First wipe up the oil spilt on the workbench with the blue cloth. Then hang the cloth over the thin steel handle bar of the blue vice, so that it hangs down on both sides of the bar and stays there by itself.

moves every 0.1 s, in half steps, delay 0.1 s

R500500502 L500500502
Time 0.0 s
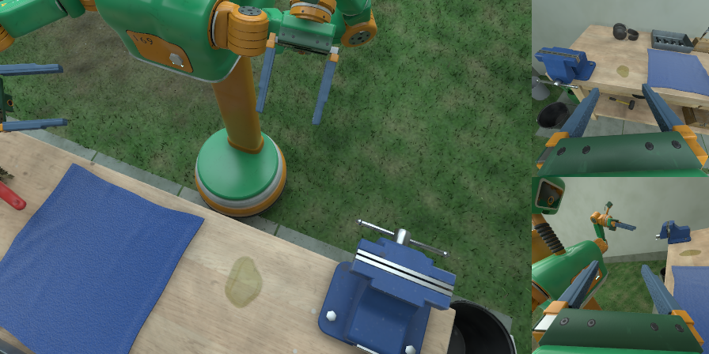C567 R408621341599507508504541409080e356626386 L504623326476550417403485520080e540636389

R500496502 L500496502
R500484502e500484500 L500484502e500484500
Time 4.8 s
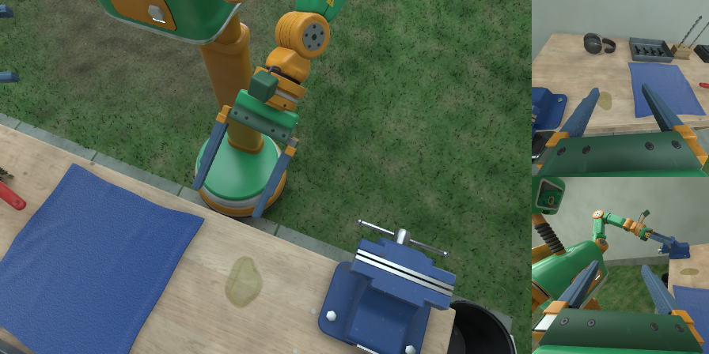C567 R408591341599507508504541409080e356596386 L481617290455552428411479540080e531564374

hold
L501498506
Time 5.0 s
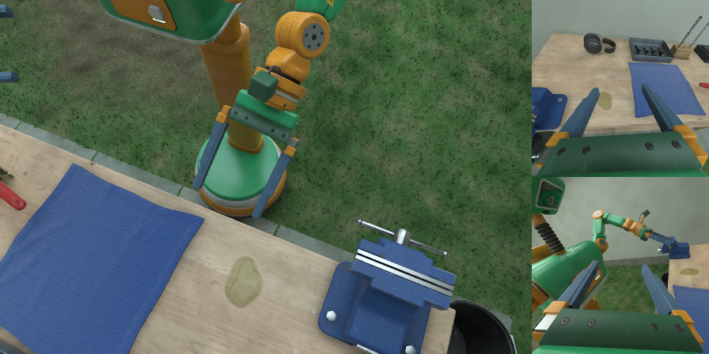C567 R408591341599507508504541409080e356596386 L481617290455552428411479540080e531564374

hold
hold
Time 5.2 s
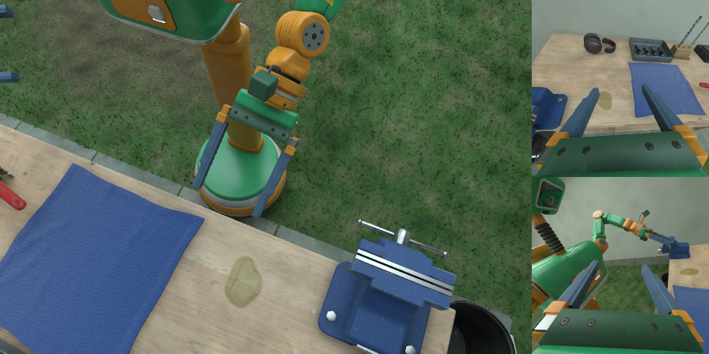C567 R408591341599507508504541409080e356596386 L481616291455552428411479540080e531563375

hold
hold
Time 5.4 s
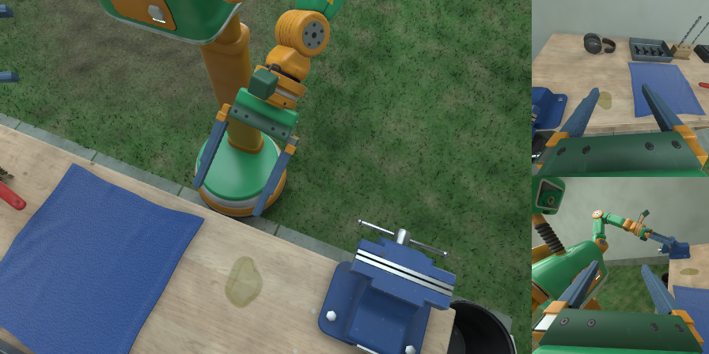C567 R408591341599507508504541409080e356596386 L481616291455552428411479540080e531563375

L498498501500502500500
L490496500498506501500
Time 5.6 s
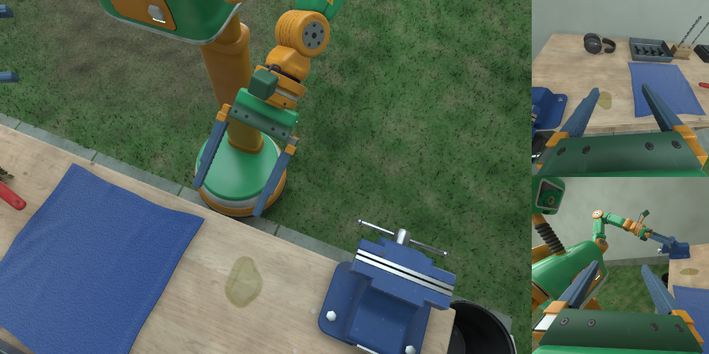C567 R408591341599507508504541409080e356596386 L481616291454552428411478541080e530562374

L480492499493510503500
L467486499490514506500
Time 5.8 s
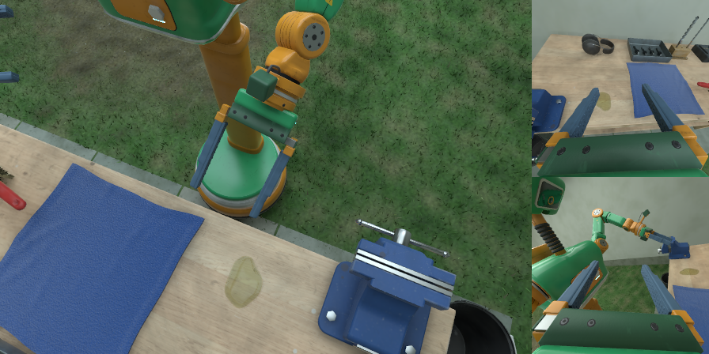C567 R408591341599507508504541409080e356596386 L479616290451550429413479544080e530563373

L457484500489518510500
L448482504487524511500e514524475
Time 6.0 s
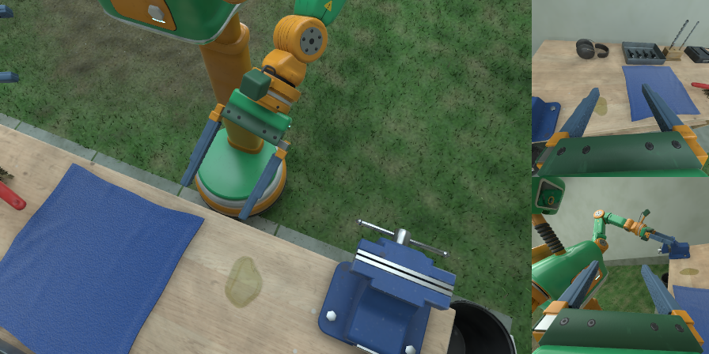C567 R408591341599507508504541409080e356596386 L475614290446546430416478550080e531565371

L438478510485530513500e515528473
L428476518484536515500e514534468
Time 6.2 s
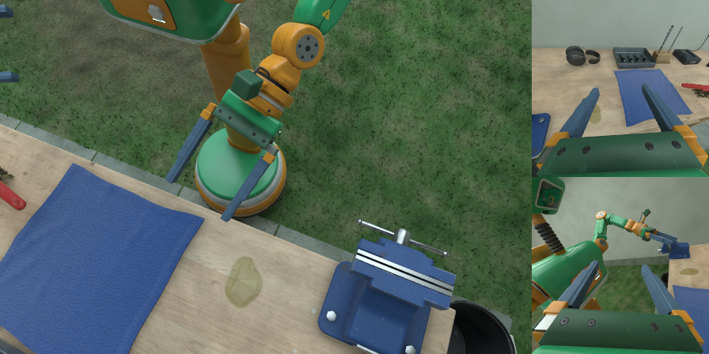C567 R408591341599507508504541409080e356596386 L470612290439542433421477557080e532566370

L423478529486540515500e514538466
L423480539486544515500e513542464
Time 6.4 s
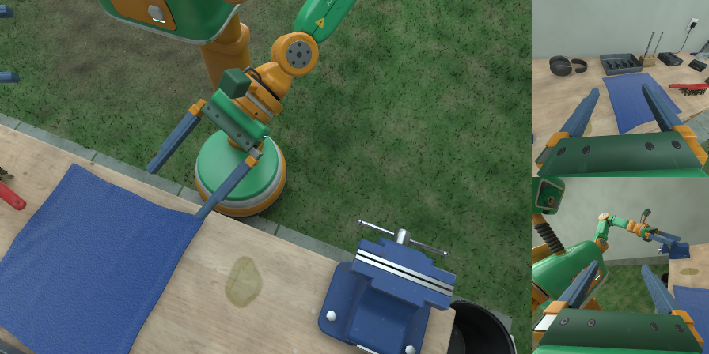C567 R408591341599507508504541409080e356596386 L463610292429535439431477568080e534569367

L425486550489546514500e511548462
L431494558489548512500e509554461
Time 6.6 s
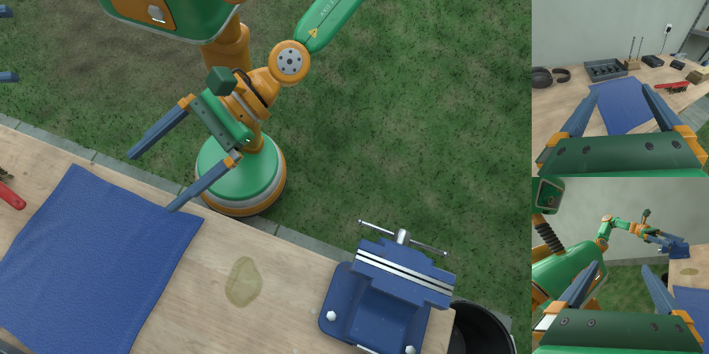C567 R408591341599507508504541409080e356596386 L455608296418528450444477579080e535574364

L438504563490550508500e504558458
L448518566491550502500e503560462
